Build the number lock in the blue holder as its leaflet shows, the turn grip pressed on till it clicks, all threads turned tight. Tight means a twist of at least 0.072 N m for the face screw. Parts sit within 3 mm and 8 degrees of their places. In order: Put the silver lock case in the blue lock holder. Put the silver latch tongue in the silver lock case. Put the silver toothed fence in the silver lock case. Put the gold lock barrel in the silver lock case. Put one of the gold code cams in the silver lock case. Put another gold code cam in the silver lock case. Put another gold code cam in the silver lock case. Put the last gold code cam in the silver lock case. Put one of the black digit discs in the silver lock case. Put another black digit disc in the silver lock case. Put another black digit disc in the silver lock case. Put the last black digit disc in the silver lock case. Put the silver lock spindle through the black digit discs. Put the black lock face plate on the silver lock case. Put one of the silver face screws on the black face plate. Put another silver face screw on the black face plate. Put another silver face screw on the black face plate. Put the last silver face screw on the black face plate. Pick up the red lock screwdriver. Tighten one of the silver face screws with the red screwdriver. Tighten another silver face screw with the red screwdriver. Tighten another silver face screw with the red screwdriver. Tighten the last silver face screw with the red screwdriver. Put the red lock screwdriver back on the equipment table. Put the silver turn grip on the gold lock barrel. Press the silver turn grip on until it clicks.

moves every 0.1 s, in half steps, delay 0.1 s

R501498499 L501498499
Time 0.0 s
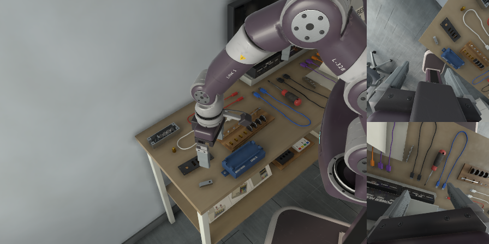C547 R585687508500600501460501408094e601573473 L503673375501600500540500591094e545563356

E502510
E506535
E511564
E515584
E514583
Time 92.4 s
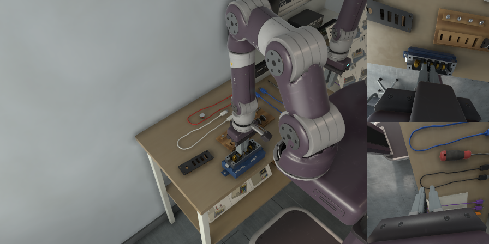C547 R621709479500600500440500580012e623584464 L529720409500600500580500560007e529592409

L499506496
L499508496
L501508498
L499496497
hold
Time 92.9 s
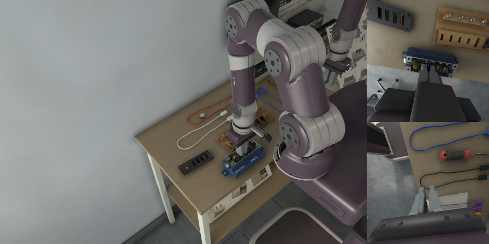C547 R621709479500600500440500580012e623584464 L529722409500600500580500560007e528594410

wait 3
L501500498
hold
L501500498
L501500498
L503500499
hold
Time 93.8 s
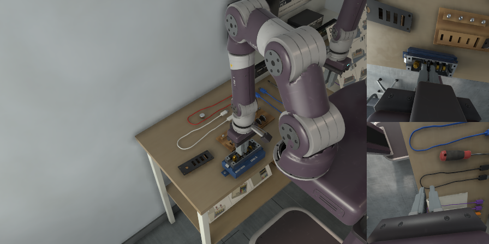C547 R621709479500600500440500580012e623584464 L529721409500600500580500560007e529594410

L499498497
L497498497
hold
L501500498
hold
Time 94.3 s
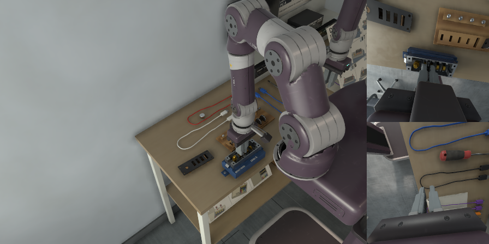C547 R621709479500600500440500580012e623584464 L529721409500600501580499560007e528594410

hold
hold
L501500498
L501502498
L501506498
L501506498
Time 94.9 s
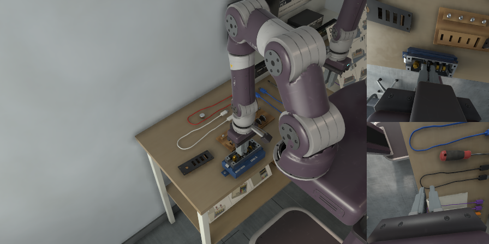C547 R621709479500600500440500580012e623584464 L529722409500600500580500560007e529594410

L499506497
L499504497
L501502498
hold
hold
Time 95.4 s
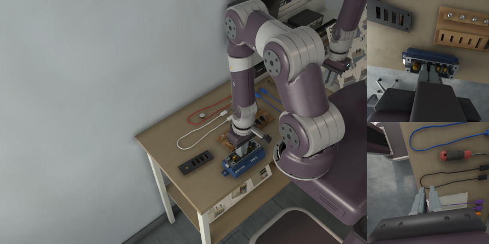C547 R621709479500600500440500580012e623584464 L529723409500600500580500560007e528596411

L501500498500500500510
L499500497500500500504
L499498497
L501488498
L501478498
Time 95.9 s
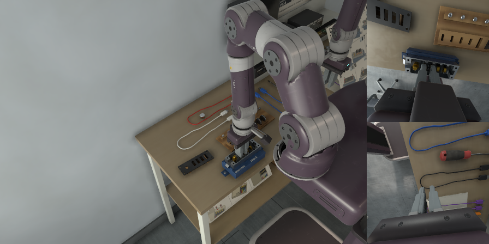C547 R621709479500600500440500580012e623584464 L529723409500600500580500560011e528596411

L506472508
L511472523500500500505
L523478548
Re501500498 L534486578500498500500e545490535
L547492601500496500500e556500539
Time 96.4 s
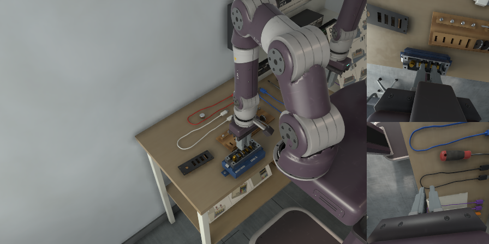C547 R620709478500600500440500580012e623584464 L531717414500600500580500560016e533590411

L553498614500496500500
L552502612500496500500
L548504599
L536510574503498499500
L521514548503498499500
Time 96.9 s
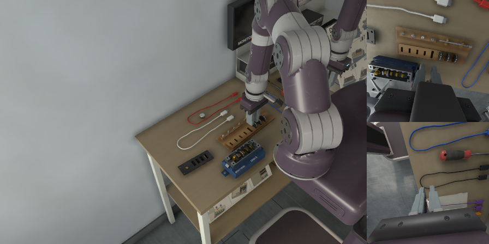C547 R621709479500600500440500580012e623584464 L544717442499600499578501563016e547593420

L510514525
L504508508
L500504500
hold
hold
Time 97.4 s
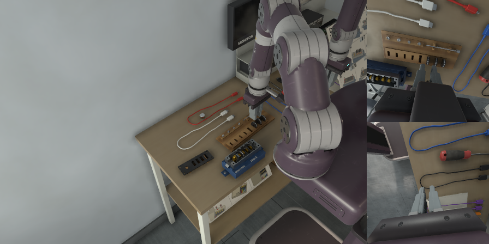C547 R621709479500600500440500580012e623584464 L546720450500600500577500564016e549598423

hold
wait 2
L501504498
L501514498
L501528498
L499536497
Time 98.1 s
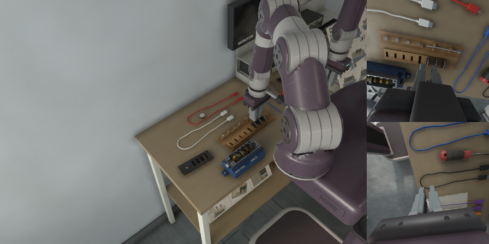C547 R621709479500600500440500580012e623584464 L547723450500600500577500564016e549599424

L499534497
L499526496
L501516496
L501506498
hold
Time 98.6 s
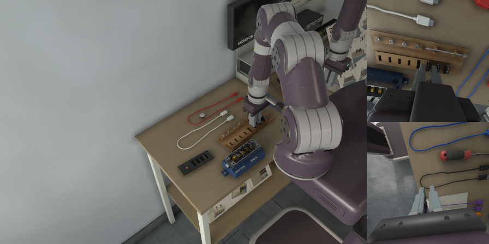C547 R621709479500600500440500580012e623584464 L547730450500600500577500564016e549606426

hold
L499498497500500500483
hold
hold
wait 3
L499488497
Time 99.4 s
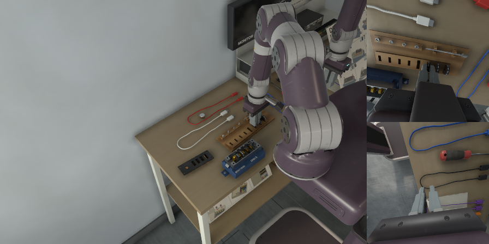C547 R621709479500600500440500580012e623584464 L547730450500600500577500564007e549607426

L499474497
L499454496
L500438494
L494436481
L486446461498502499500
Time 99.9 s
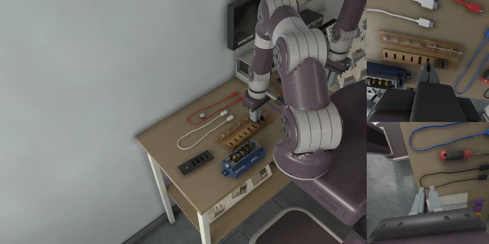C547 R621709479500600500440500580012e623584464 L546721449500600501577500564007e549599423

L474460434
L465474407500504500500
L458488390500504500500
L456498385
Re499500502 L460506397497502501500e459496465
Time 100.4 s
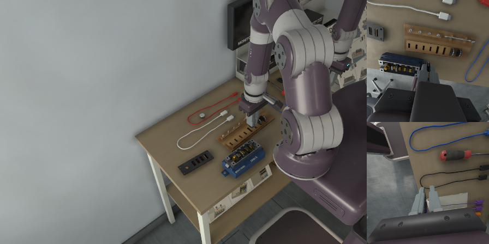C547 R621709479500600500440500580012e623584464 L540712431500600501579499561007e543586414

L468512415e461506478
L480520442498502499500
L488522468
L495516485
L500506494
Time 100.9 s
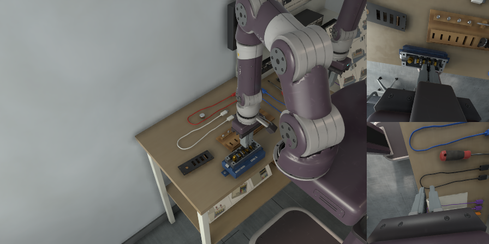C547 R620709479500600500440500580012e623584464 L533716412501600500580500560007e534588410

L501502496
hold
hold
hold
hold
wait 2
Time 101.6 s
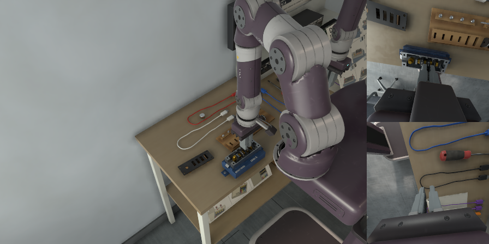C547 R621709479500600500440500580012e623584464 L533717412500600500580500560007e533589410

L501500498
L501504498
L501508498
L499510497
L499508497
L501506498502500501500
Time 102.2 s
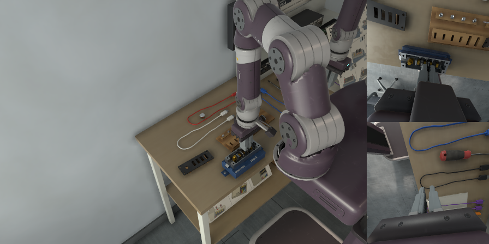C547 R621709479500600500440500580012e623584464 L533719412500600500580500560007e533591411

L501506498
L501508498
L499508497
L499506497
L501506498
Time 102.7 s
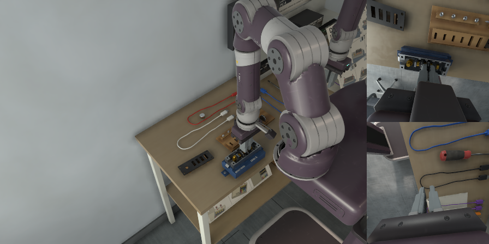C547 R621709479500600500440500580012e623584464 L533721412500600500580500560007e533593412

L501498498
hold
hold
hold
hold
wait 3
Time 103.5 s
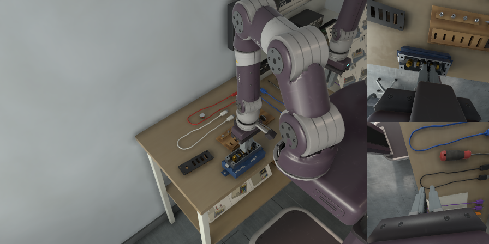C547 R621709479500600500440500580012e623584464 L533721412500600500580500560007e533594412

hold
L500500500
L499500497
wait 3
L501498498
hold
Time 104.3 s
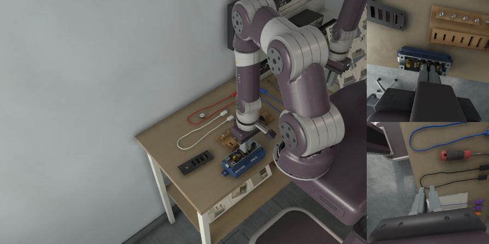C547 R621709479500600500440500580012e623584464 L532721412500600500580500560007e532594412

hold
hold
L499502497
hold
L501504498
hold
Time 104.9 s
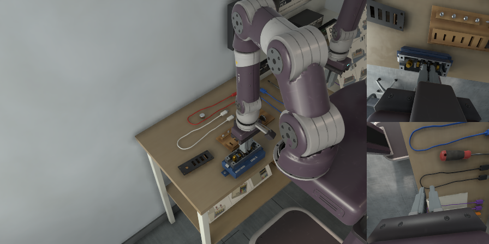C547 R621709479500600500440500580012e623584464 L532722412500600500580500560007e532594412

hold
hold
L499500497500500500510
L499500497500500500504
hold
L501498498
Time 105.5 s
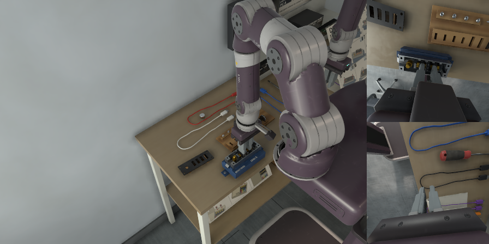C547 R621709479500600500440500580012e623584464 L532722412500600500580500560012e532595412

L501492498
L501480498
L504472506
L512472521
L524478547500500500505
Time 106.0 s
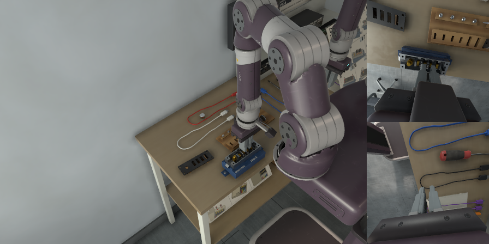C547 R621709479500600500440500580012e623584464 L533719412500600500580500560011e533591411

L537486575500498500500
L546494599500496500500
L554498617500496500500
L556502617500496500500
L552506605
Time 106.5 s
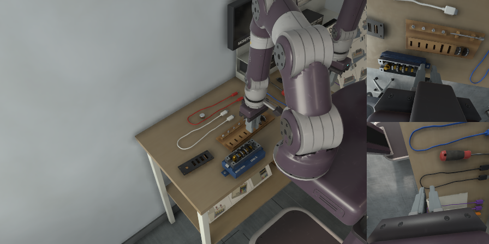C547 R621709479500600500440500580012e623584464 L542716434499600500579501562016e546591417

L539512582503498499500
L525516555
L515514531
L505510510
L500506500
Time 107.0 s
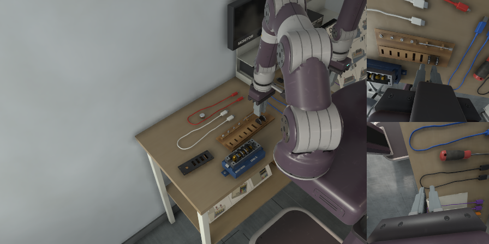C547 R621709479500600500440500580012e623584464 L551719453500600499577501563016e553599424

hold
hold
hold
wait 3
L501504498
L501514498
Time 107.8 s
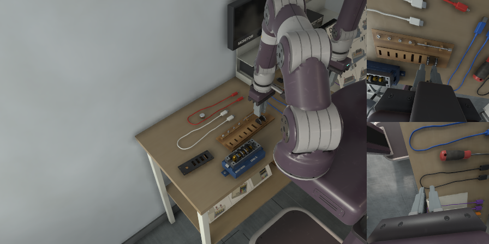C547 R621709479500600500440500580012e623584464 L551720454500600500577500563016e553599424

L499528497
L499538497
L499534497
L501526498
L501514498
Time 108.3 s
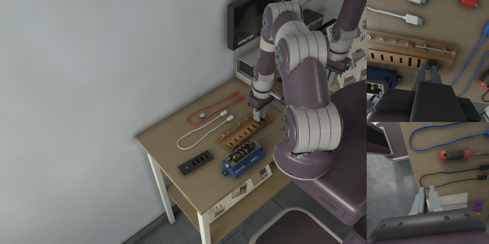C547 R621709479500600500440500580012e623584464 L551728454500600500577500563016e553606426

L499506496
hold
L499500497
hold
L501498498500500500483
hold
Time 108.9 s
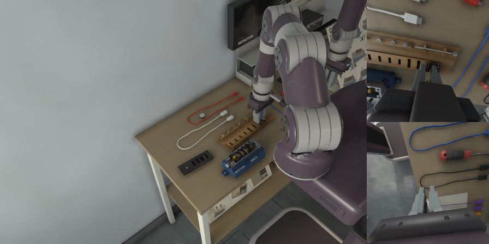C547 R621709479500600500440500580012e623584464 L551730454500600500577500563016e553608427

hold
hold
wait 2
L499488497
L499472497
L499452497
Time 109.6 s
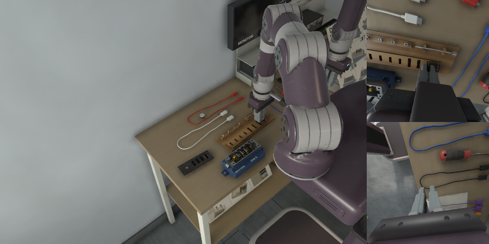C547 R621709479500600500440500580012e623584464 L551729454500600500577500563007e553607427

L498436493
L493436478
L485446459
L471462431498502499500
L461474406498504499500
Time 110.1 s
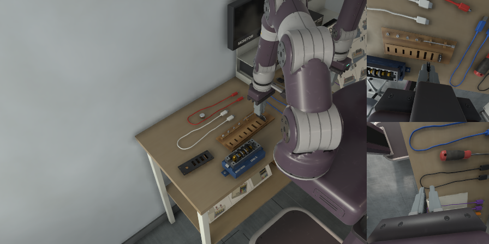C547 R621709479500600500440500580012e623584464 L549714448500600501578500563007e552594421

L454488389500504500500
L454498382
L459508394497502501500
L467514414
L476520441498502499500
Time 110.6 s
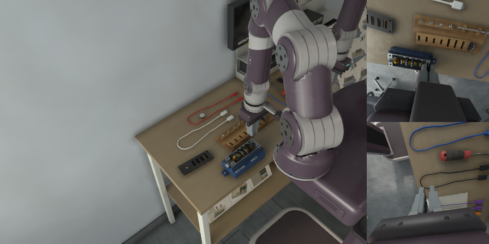C547 R621709478500600500440500580012e623584464 L538713421500600500579500561007e542586412

L487520466500502500500
L495516483
L498508493
hold
hold
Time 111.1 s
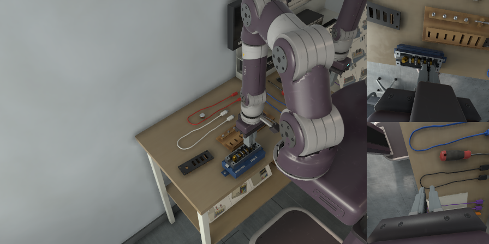C547 R621709479500600500440500580012e623584464 L536717414500600500580500560007e537589411

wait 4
L501500498
L501504498
L500508500
L500508500
L501508498
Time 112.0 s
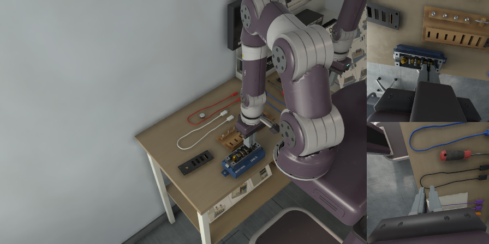C547 R621709479500600500440500580012e623584464 L536718415500600500580500560007e537590411

L499508496
L499508497
L501506498
L501506498
L501506498
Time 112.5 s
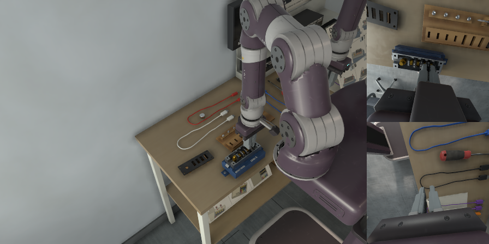C547 R621709479500600500440500580012e623584464 L536720414500600500580500560007e537593413

L499506497
L499506497
L501504498
L501496498
hold
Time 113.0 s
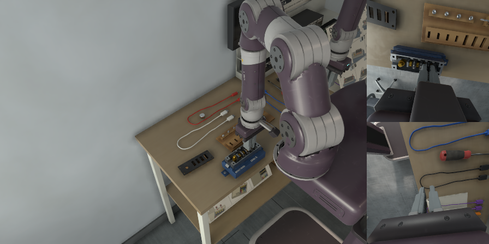C547 R621709479500600500440500580012e623584464 L536722414500600500580500560007e537595413

hold
hold
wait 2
L499498497500500500510
L499498497500500500504
hold
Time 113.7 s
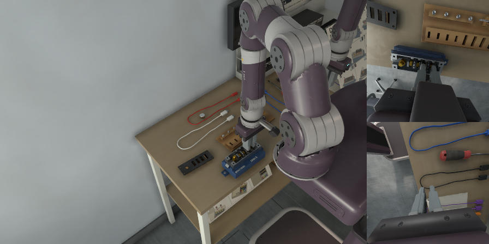C547 R621709479500600500440500580012e623584464 L536721414500600500580500560017e537594413

L501500498
L501494498
L501484498
L502476501
L507474511
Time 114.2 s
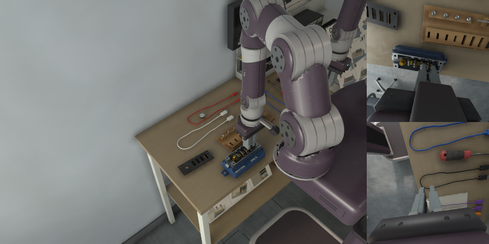C547 R621709479500600500440500580012e623584464 L536719415500600500580500560011e537593412

Re501500498 L515478529500498500505e520480509
L526484552
L537492575500498500500
L546498592500498500500
L550500605500496500500
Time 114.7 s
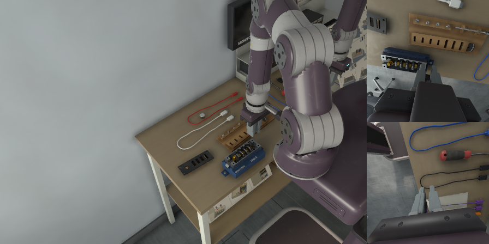C547 R620709479500600500440500580012e623584464 L542716428500600500579500561016e544589415

L554502606
L550504598503496499500
L540508584
L531512564
L520514539
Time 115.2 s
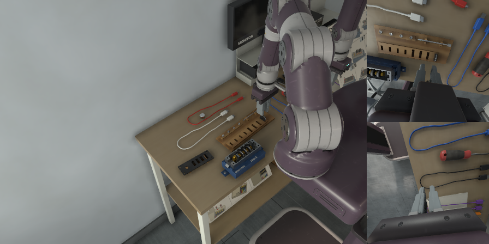C547 R621709479500600500440500580012e623584464 L554718454500600499577501564016e555596423

L510514519
L502508507
L500504500
hold
hold
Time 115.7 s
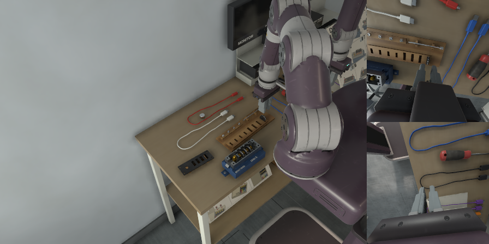C547 R621709479500600500440500580012e623584464 L556720458500600500577500564016e556601425

hold
hold
L499498497
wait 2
L499506497
L499514497
L499526497
L501536498
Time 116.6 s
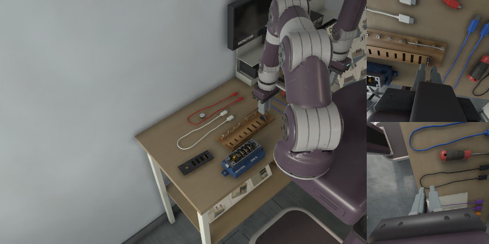C547 R621709479500600500440500580012e623584464 L556723458500600500577500563016e556602426

L501536498
L499528497
L499516497
hold
hold
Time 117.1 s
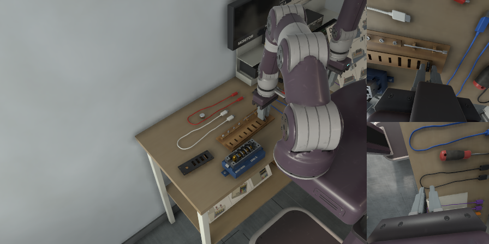C547 R621709479500600500440500580012e623584464 L556730458500600500577500563016e556609428

L499498496500500500483
hold
hold
L501500498
hold
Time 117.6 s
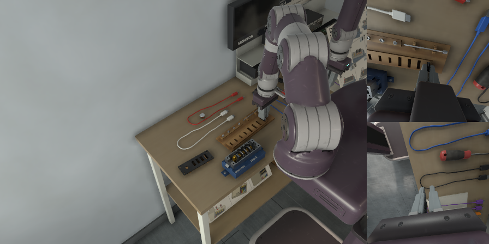C547 R621709479500600500440500580012e623584464 L556730458500600500577500564007e556609428

hold
L501488498
L501474498
L499452496
L495436490
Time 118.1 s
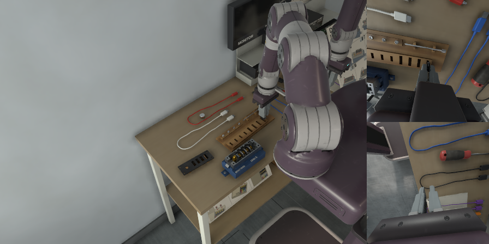C547 R621709479500600500440500580012e623584464 L556727458500600500577500563007e556607427

L488434473
L479444450498502499500
L468460423
L457474400499504502500
L451490385499504502500
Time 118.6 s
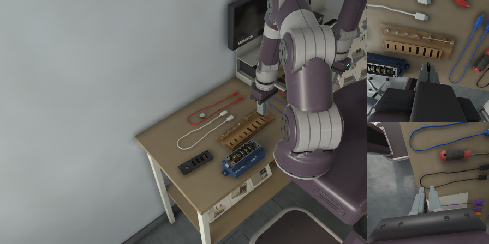C547 R621709479500600500440500580012e623584464 L551713446500600501578499563007e553591420

L452500383498504499500
L458506396
L465512413
L477520439
L487522464
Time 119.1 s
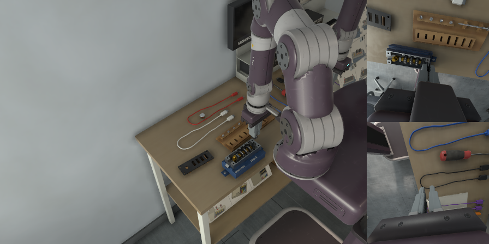C547 R621709479500600500440500580012e623584464 L541714420500600500579500561007e544586412

L495518483500502500500
L498508495
hold
hold
hold
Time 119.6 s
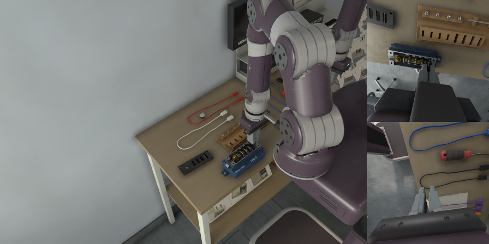C547 R621709479500600500440500580012e623584464 L540717417500600500580500560007e541589412

hold
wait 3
L501502498
L501506498
L499508497
L499508497
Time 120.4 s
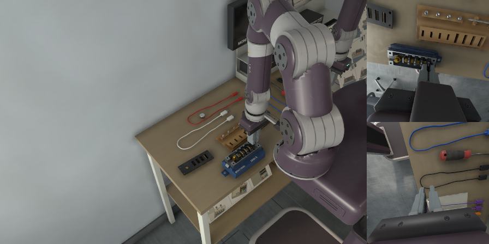C547 R621709479500600500440500580012e623584464 L540718417500600500580500560007e541590413

L499508497
L501508498
L501506498
L501506498
L499508497
